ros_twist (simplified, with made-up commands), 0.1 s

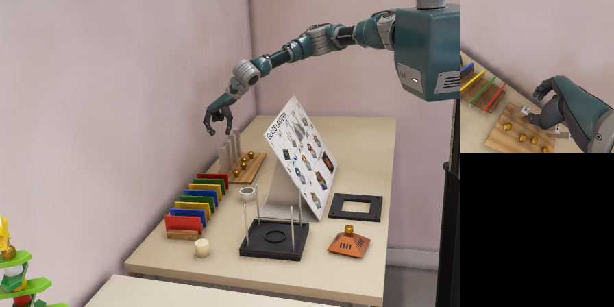R 597 -364 184, 1 0 -100, 93 -36 1, 38, tips 15 20 125, 23 73 126, 7 73 125, -10 40 66, -22 39 60. Base. Camera 676 1216 714, -6 -93 -36, -99 10 -9

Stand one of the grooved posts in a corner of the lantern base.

twist: {linear: {x: 0.000, y: -0.004, z: -0.083}, angular: {x: 0.00, y: 0.00, z: 0.00}}
gripper: {position: 0.038}
thumb: {thumb_x: 0.000, thumb_y: 0.000, thumb_z: 0.000}
index: {index_x: 0.000, index_y: 0.000, index_z: 0.000}
middle: {middle_x: 0.000, middle_y: 0.000, middle_z: 0.000}
ring: {ring_x: 0.000, ring_y: 0.000, ring_z: 0.000}
little: {little_x: 0.000, little_y: 0.000, little_z: 0.000}
cmd_vel: {linear: {x: 0.000, y: 0.000}, angular: {z: 0.00}}
